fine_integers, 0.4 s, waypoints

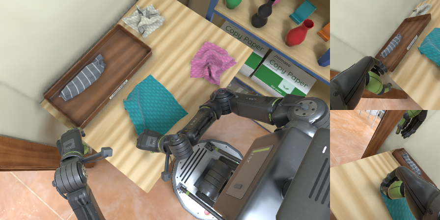R 400 107 30, 8 4 -100, 93 36 9, 0, tips 15 46 122, 21 55 125, 4 52 124, -13 50 122, -28 52 109. L 570 226 150, 6 -2 -100, -89 44 -6, 35, tips 15 -22 125, 21 -72 126, 4 -72 125, -12 -72 122, -27 -74 109. Base. Camera 297 136 933, 14 -21 -97, -81 -59 1
39981,10725,2970,17517,25462,1179,0,1468,4563,12184,2074,5506,12516,376,5213,12369,-1262,4996,12169,-2750,5181,10931,56973,22584,15027,-16348,26365,-777,3468,1537,-2203,12474,2096,-7161,12555,382,-7180,12531,-1230,-7176,12161,-2739,-7405,10920,0,0,0

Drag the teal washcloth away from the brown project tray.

38963,11249,2701,17388,25553,1164,0,1681,5281,11905,2019,4766,12235,389,5088,12305,-1262,4989,12170,-2752,5240,10929,57135,22545,15080,-16583,26229,-778,3447,1549,-2148,12472,2099,-7155,12557,379,-7173,12534,-1234,-7215,12165,-2734,-7389,10919,1,-1,0
